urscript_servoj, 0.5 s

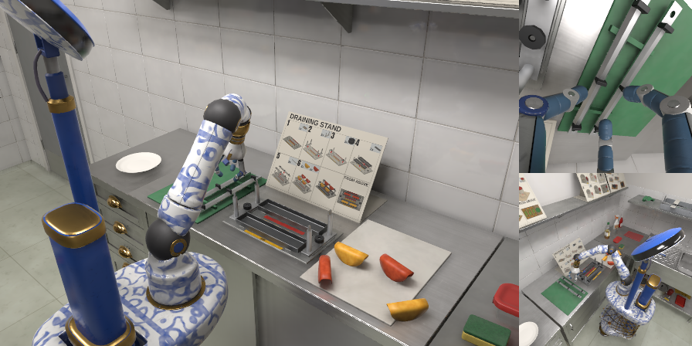R joints 8 34 43 91 -9 54 -56, 518 251 1022, 0 29 -96, 4 96 29, 48, tips 0 -32 147, 28 16 147, -27 16 147. Torso joints 549. Base. Camera -490 -858 1816, 64 61 -47, 67 -74 -4
servoj([0.1481, 0.5977, 0.7420, 1.5926, -0.1609, 0.9443, -0.9729])
rq_move(169)
set_thumb([0.000, -0.032, 0.147])
set_index([0.028, 0.016, 0.147])
set_middle([-0.027, 0.016, 0.147])
set_torso([0.549])
set_base([0.000, 0.000, 0.0000])

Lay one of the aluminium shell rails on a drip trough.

servoj([0.0832, 0.7040, 0.7179, 1.5597, -0.2047, 0.8684, -0.9868])
rq_move(168)
set_thumb([0.000, -0.033, 0.146])
set_index([0.027, 0.016, 0.147])
